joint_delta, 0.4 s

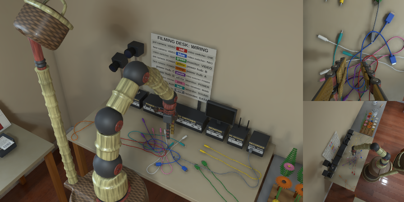R joints 3 11 37 96 -2 37 76, 551 -31 983, 0 -2 -100, -97 -22 0, 36. Torso joints 296. Base. Camera -595 -626 2271, 66 41 -63, 52 -85 -1

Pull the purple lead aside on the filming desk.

R426485516528513475684500 B500500500
